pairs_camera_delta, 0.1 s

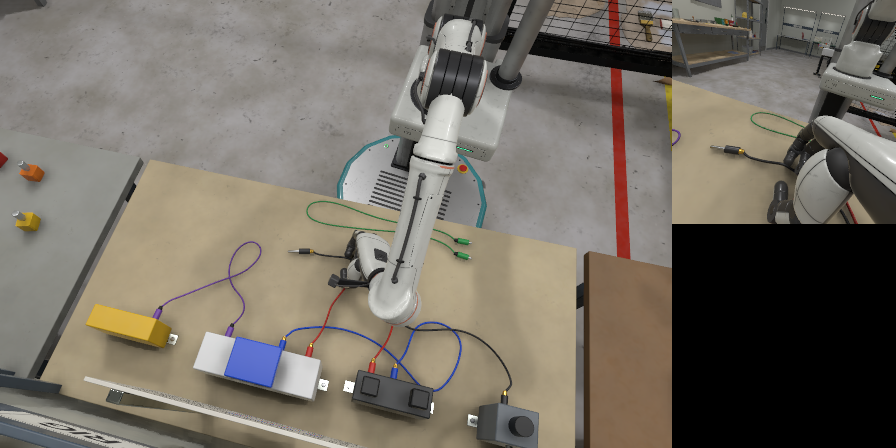R 24 104 1109, -39 31 87, 22 -88 42, 14, tips 24 42 154, 25 92 156, 8 62 105, -14 58 92, -31 56 84. Base. Camera 1875, -1 -43 -90

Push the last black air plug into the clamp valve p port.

position x=+0 y=+0 z=+1 thumb thumb_x=+0 thumb_y=+0 thumb_z=+0 index index_x=+0 index_y=+0 index_z=+0 middle middle_x=+0 middle_y=+0 middle_z=+1 ring ring_x=+0 ring_y=+0 ring_z=+1 little little_x=+1 little_y=+0 little_z=+0 | base forward=+0 left=+0 turn_left=+0.0
